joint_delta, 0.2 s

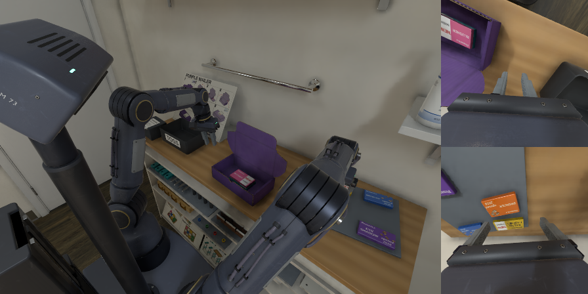R joints -6 32 -4 74 -19 51 0, 631 -231 861, 40 5 -91, -12 99 0, 110. L joints -43 27 -61 86 13 69 -2, 496 260 886, 14 -11 -98, -27 95 -15, 30. Torso joints 321. Base. Camera -38 -356 1433, 57 59 -58, 70 -71 -3

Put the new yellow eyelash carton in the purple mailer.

R529592516360516537447500 L500500500500500501500500
